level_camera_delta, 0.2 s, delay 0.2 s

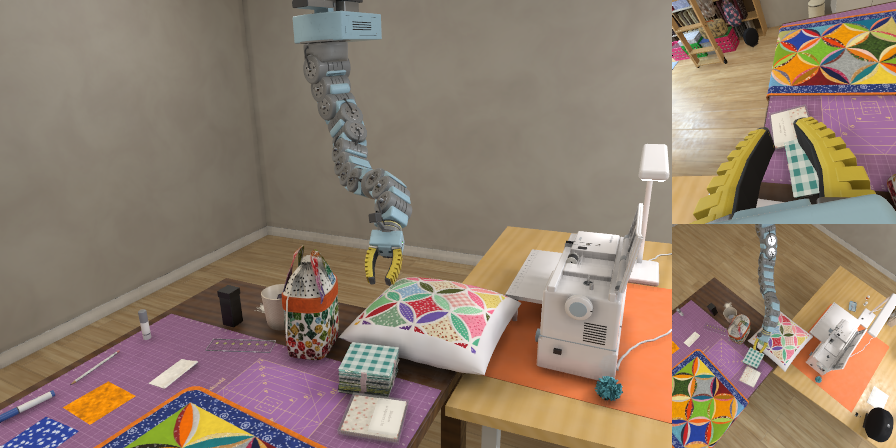R 75 517 1132, -24 57 -78, -95 0 30, 26. Base. Camera 825, -2 31 95, 100 6 0

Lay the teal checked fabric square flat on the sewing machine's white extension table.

R500518500500500500499
